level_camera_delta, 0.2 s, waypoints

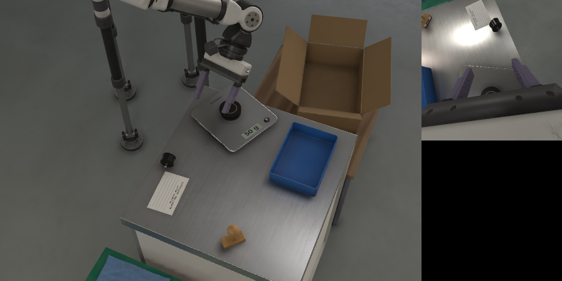R -36 1051 899, -39 75 -53, -83 -4 55, 74. Camera 1885, -3 80 59, 100 4 0

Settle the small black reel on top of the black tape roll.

R460490470512488493483
